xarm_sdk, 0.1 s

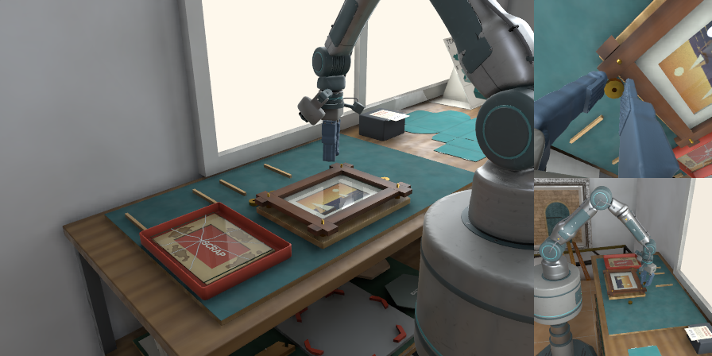R 573 20 91, -6 7 -100, -69 72 9, 23. Base. Camera -416 672 557, 83 -39 -40, -45 -89 -6
arm.set_servo_cartesian([573.1, 20.4, 91.5, 174.8, 0.0, -136.2])
arm.set_gripper_position(216)
base.move(0.0, 0.0, 0.0)

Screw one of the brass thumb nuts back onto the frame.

arm.set_servo_cartesian([569.5, 17.2, 90.3, 174.8, 0.0, -136.3])
arm.set_gripper_position(143)
base.move(-0.1, 0.0, 0.0)
